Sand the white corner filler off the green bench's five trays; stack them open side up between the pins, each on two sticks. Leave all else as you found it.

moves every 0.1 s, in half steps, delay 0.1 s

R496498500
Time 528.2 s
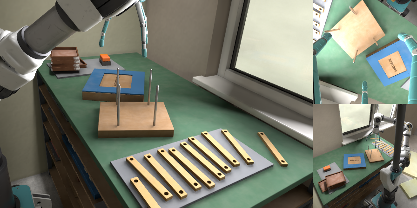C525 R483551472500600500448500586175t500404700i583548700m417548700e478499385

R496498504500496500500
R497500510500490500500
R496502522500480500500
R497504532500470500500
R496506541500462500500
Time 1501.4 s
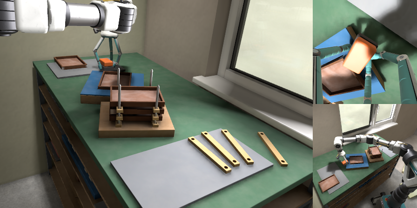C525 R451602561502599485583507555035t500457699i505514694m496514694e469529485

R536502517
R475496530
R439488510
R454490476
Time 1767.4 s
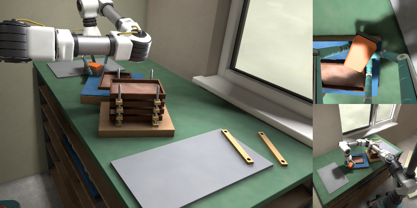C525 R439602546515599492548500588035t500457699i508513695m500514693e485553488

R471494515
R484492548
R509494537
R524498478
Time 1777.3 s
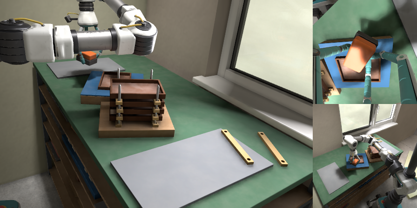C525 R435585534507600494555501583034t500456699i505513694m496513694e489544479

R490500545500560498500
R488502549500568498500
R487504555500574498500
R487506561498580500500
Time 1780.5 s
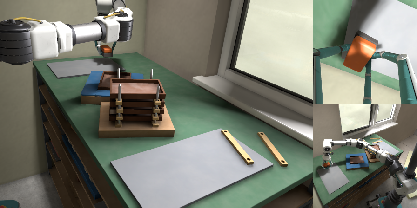C525 R434600614495597523408504462034t500456699i505513694m496513694e467542512

hold
hold
Rt499536492i490480492m510475491
hold
hold
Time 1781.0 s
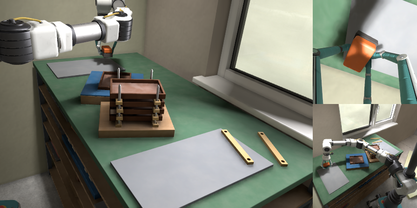C525 R434600614495597524406504466034t500456699i505513694m496513694e466542513

R498504498
R498516498
R498540498500500498500
R498558498
R500558496
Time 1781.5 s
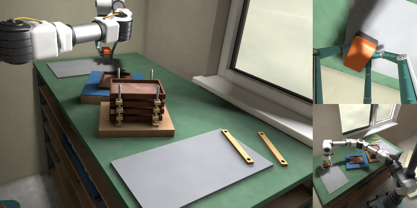C525 R434603615495597524406504465034t500456699i505513694m496513694e466543513

R500546496
R500526496
hold
hold
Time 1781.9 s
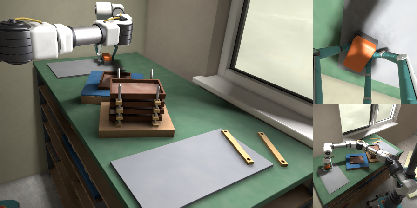C525 R434612614496597523406504466034t500456699i505513694m496513694e467547513

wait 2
Rt499518497i494491496m507490496
R500496498t500501500i500500501m500500501
R500494498t500499500i501500500m499500500
Rt500498500i501500500m498500500
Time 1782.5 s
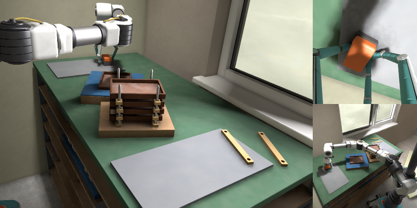C525 R434612615496597523406504466036t500456699i506514694m497514694e467547513

R498492498t500499500i501500499m498500499
R498490498t500498500i502501500m498501500
R498486498t500492500i517505502m482505503e496492502
R498480498t500486501i529510505m470509505
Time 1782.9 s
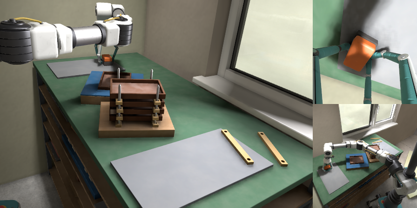C525 R434612615496597523406504465041t500453699i508515694m494515694e467547513

R498468498t500486500i531511504m467510504
R498462496t500493500i520507502m478507502
R500468498t500500501i511503501
R500478496t500503500
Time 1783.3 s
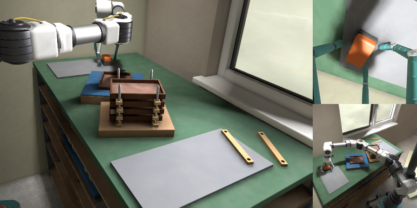C525 R434608615496597523406505465093t500438699i541526699m459525699e466545513

Rt500504500m498500500
Rt500504500
R498496498t500504500
Rt500505500
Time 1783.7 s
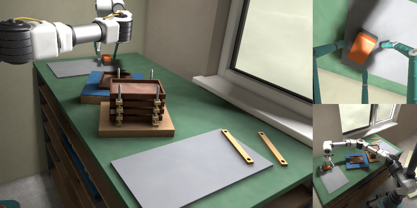C525 R434606615496597523406504465095t500442699i545526700m455526699e466544513

R498488498t500504500i495497500m505497501
R498472498t500508500i491494500m510494500
R497448494500496500500t500512500i490494500m511494500
R497428490498490498500t500512500i490494500m510494500
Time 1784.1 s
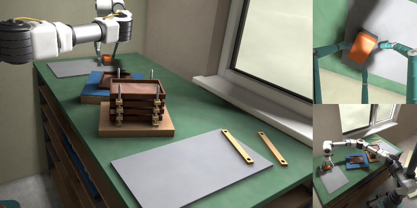C525 R434605615496597523406504465084t500448699i540524700m460523700e466543513

R495430484494480497500t500512500i489494500m510494500
R494450478491470495500t500512500i489494500m510494500
R492472473489462493500t500512500i495497500m504498500
R491484471487458491500t500505500i496497500m504498500
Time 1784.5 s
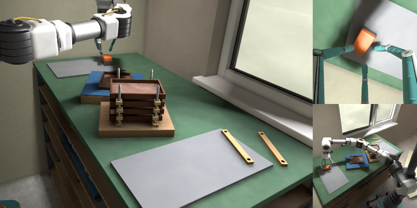C525 R434595613495598521410505457052t500465700i527516700m473515699e465539514

R491486469487458491500i499499500m501500500
R491488469485458491500t500506499i490494498m509495498
R491490469485456493500t500502500i499500500m501499500
R491490469485456493500t500505499i494497498m506496499
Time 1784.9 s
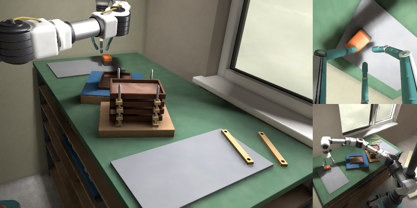C525 R433593608496599512423505436040t500472699i522512699m478513699e463538515

R489490471487458493500t500499501i504502501m497502501
R492490473489460493500
R492492477489466493500
R494492480491474495500
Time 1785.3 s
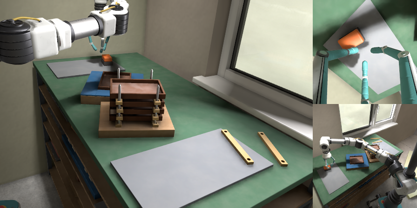C525 R432592603498600504441502419037t500474700i521512699m479513699e462537516

R495494486494484497500
R497494490498492498500
R497496494
hold
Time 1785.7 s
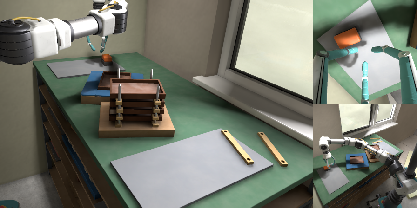C525 R431591600500600500451500413039t500474700i522513700m478513699e461536517

hold
B500500499
B497499492
B493498478
B488496463
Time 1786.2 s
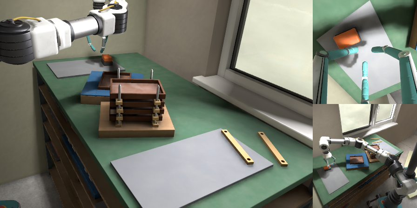C525 R433591599500600500451500413039t500474700i522513700m478513699e462536516

B483495449
B479494439
B477494431
B476494428
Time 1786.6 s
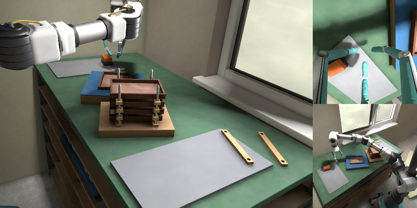C525 R461591580500600500439500421039t500474700i522513700m478513699e478536493

B476494428
B477494432
B480495440
B484496451
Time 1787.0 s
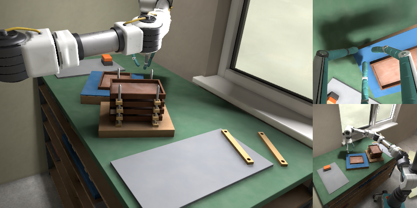C525 R497591544500600500424500435039t500474700i522513700m478513699e495536456

B489497465
B494498481
B498498490
B500494486
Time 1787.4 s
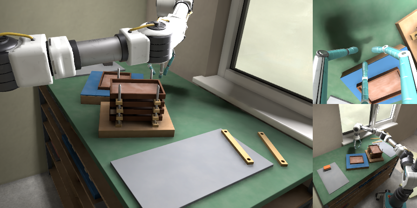C525 R512591522500600500417500444039t500474700i522513700m478513699e500536435

B500489472
B499482456
B498477443
B498474434
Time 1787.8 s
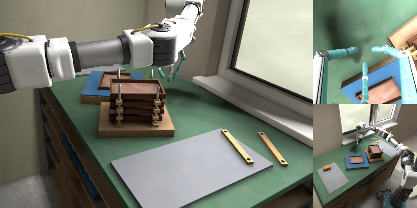C525 R524591509501600500413500451039t500474700i522513700m478513699e507536422

B498474429
B497474428
B497475431
B497477438
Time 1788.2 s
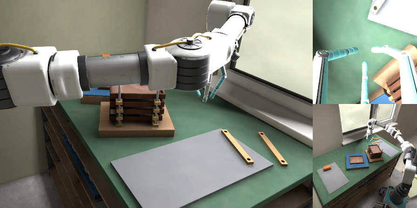C525 R556592467500600500405500470039t500474700i522513700m478513699e520537386

B498481448
B498486460
B499491475
hold
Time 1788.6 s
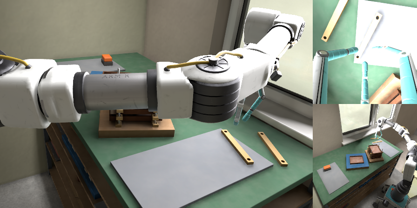C525 R573591431500600500401500485039t500474700i522513700m478513699e525536357

hold
hold
hold
hold
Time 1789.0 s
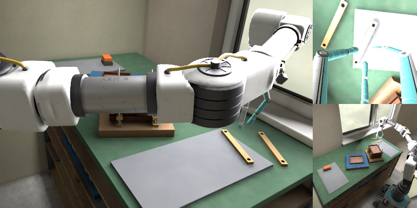C525 R573591428500600500401500487039t500474700i522513700m478513699e525536355

hold
hold
hold
hold
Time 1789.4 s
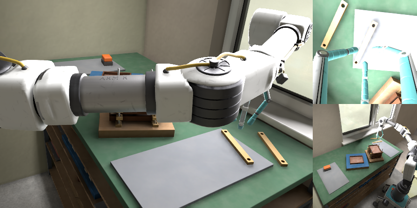C525 R574591428500600500401500487039t500474700i522513700m478513699e525536354

R494516501500496500500
R494536501500490500500
R492550501500488500500
R494548503500488500500
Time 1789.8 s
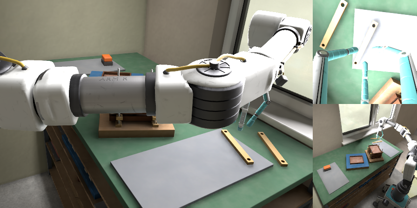C525 R574593428500600500401500485039t500474700i522513700m478513699e525537354

R494532503500492500500
hold
R496504500
hold
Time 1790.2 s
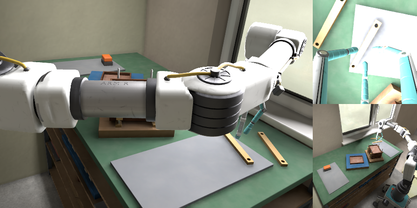C525 R573600428500600500402500479039t500474700i522513700m478513699e525540353

hold
hold
R496512498500498498500
R496528498
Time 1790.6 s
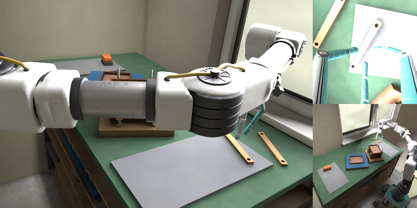C525 R573600428500600500402500479039t500474700i522513700m478513699e525540353

R496544498
R496550500500498500500
R496546500
R496536500
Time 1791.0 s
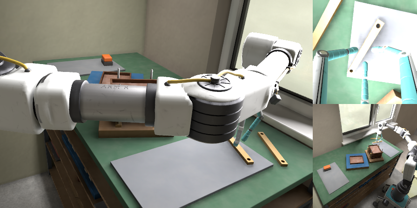C525 R573608428500600500402500478039t500474700i522513700m478513699e526543352

R496520500
hold
hold
hold
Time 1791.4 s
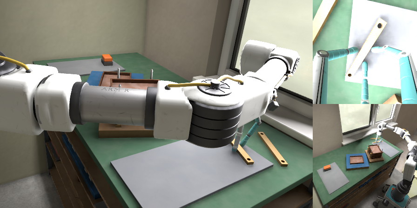C525 R573612428500600500402500478039t500474700i522513700m478513699e526545352

Rt500504500i497498500m502499500
Rt500510500i492496500m507496500
Rt500511500i490495500m510494500
Rt500506499i495497499m504497500
Rt500500499i501500499m504496500
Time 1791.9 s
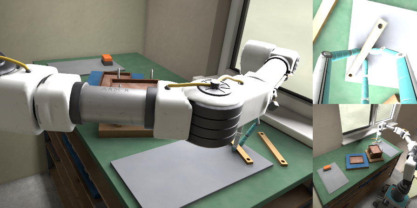C525 R573612428500600500402500478025t500481701i515510700m484511700e526545352

Rt500507498i496496498m503496498
Rt500511497i490492497m508494497
Rt500512497
Rt500510497i494493498m506493498
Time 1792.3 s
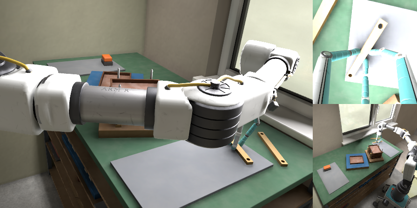C525 R573612428500600500402500478020t500481700i511510699m488510699e526545352

Ri498493498m502493498
Ri496493498m504494498
hold
hold
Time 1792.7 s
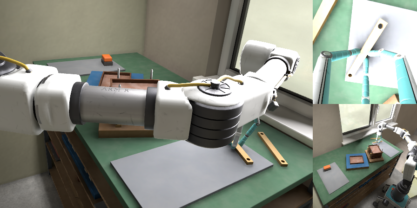C525 R573612428500600500402500478018t500481700i509510698m489510698e526545352

R498480500
R494460501
R481432510
R463414517
R443404531500502500500
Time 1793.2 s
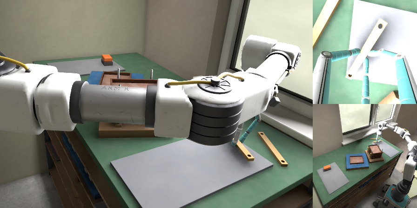C525 R572607428500600500402500478018t500481700i509510698m489510698e526543352

R427402541
R418402546500504500500
R414404546500504500500
R412402546500504500500
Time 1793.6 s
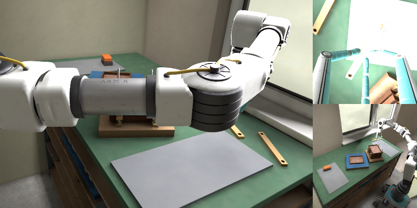C525 R562592434500600500402500479018t500481700i509510698m489510698e525538355

R410404548500504500500e493454537
R408408548e489438537
R404414551500504500500e485428535
R398426553e483432540
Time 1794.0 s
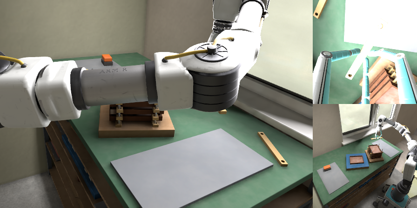C525 R548576442501600500402501481018t500481700i509510698m489510698e524530360

R395440558500504502500e482438544
R389456562500504502500e482450550
R385472563e485462554
R387486560500504500500
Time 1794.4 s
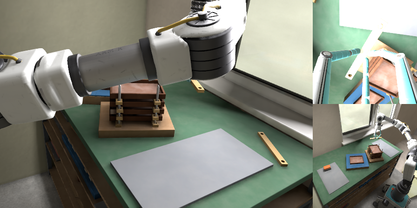C525 R532566452501600500401501483018t500481700i509510698m489510698e521519367

R397494555
R416496546
R437496534500502502500
R464498519
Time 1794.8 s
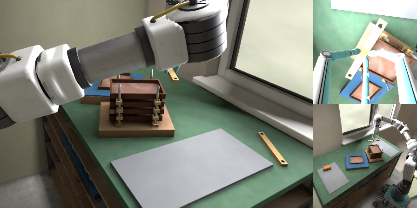C525 R515564461501600500401501485018t500481700i509510698m489510698e519515375

R483498508
hold
hold
hold
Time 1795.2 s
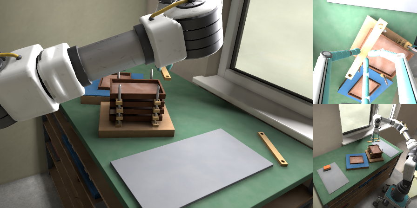C525 R510564463500600500401500486018t500481700i509510698m489510698e518515378

hold
R482506498
R468516497500498498500
R459526496
R464530497
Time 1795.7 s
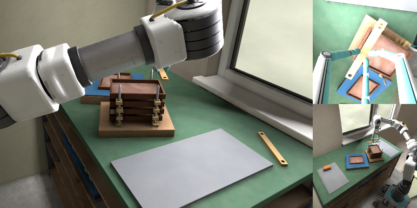C525 R508566463500600500401500485018t500481700i509510698m489510698e518515378

R476530498
R486528499
R492526499
R496524500m503493498
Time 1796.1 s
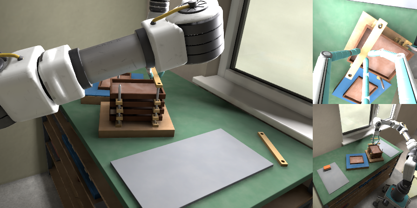C525 R504571463501600500401501485018t500481700i509510698m489510698e519517378

R498516500
R498508500m504494498
hold
hold
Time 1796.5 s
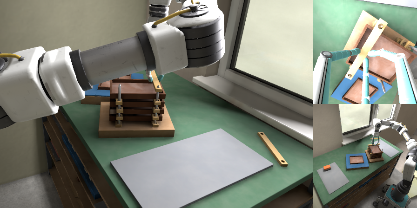C525 R504574463501600500401500485018t500481700i509509698m490510698e520519377

hold
R496508498
R496518498
R498526500
R498524500
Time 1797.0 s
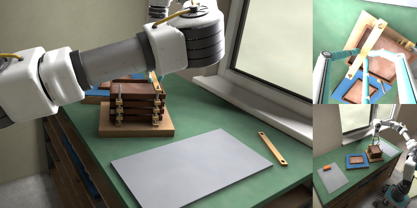C525 R504575463501600500401500485018t500481700i509509698m490510698e520519377

hold
R496506500
hold
hold
